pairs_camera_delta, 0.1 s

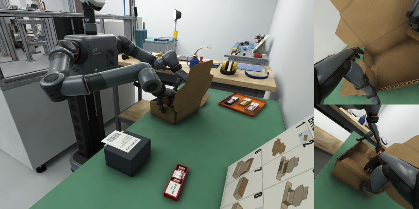R 47 14 840, 10 82 56, 67 -47 57, 44, tips 17 16 124, 26 77 125, 6 76 124, -15 77 121. L 160 -69 1016, 1 91 42, -88 -19 44, 96, tips 16 27 114, 31 -127 109, 6 -125 111, -20 -125 109. Base. Camera 1275, 3 -90 -44

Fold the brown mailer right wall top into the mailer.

R: position x=+1 y=-2 z=-1 rotation rx=+1.5 ry=+0.6 rz=-1.2 grip=-1 thumb thumb_x=+0 thumb_y=+1 thumb_z=+0 index index_x=+0 index_y=+0 index_z=+0 middle middle_x=+0 middle_y=-1 middle_z=+0 ring ring_x=+0 ring_y=-1 ring_z=+0 | L: position x=+2 y=+4 z=+2 rotation rx=-0.1 ry=+0.2 rz=-0.4 thumb thumb_x=+0 thumb_y=-12 thumb_z=+6 index index_x=-1 index_y=+11 index_z=+6 middle middle_x=+0 middle_y=+4 middle_z=+2 ring ring_x=+0 ring_y=+4 ring_z=+3 | base forward=+0 left=+0 turn_left=+0.0
